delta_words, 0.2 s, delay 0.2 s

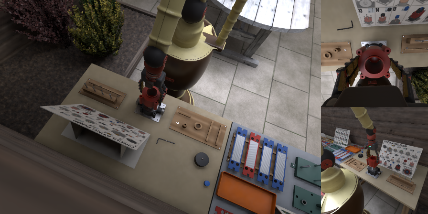R 23 780 428, 0 100 0, -92 0 40, 92. Base. Camera 1756, 8 91 42, 100 -8 0

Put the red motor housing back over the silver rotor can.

R down 7 tipaway 0 close 8
